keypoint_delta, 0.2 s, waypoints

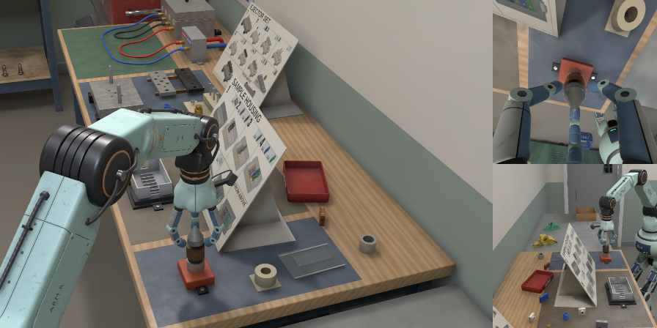R -82 822 1055, -1 100 0, 9 0 -100, 45, tips 0 -30 146, 26 15 146, -27 15 146. Base. Camera 1784, 2 52 86, 100 -3 0

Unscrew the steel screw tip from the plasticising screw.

R500499500501501487499501513t500508500i494497500m506497500
